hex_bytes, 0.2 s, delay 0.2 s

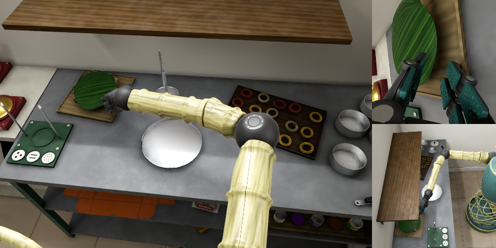R -356 891 831, -51 67 54, 46 74 -49, 34. Base. Camera 958, -3 78 62, 100 4 0

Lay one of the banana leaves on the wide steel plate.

8027A8898800800800B1D800800800
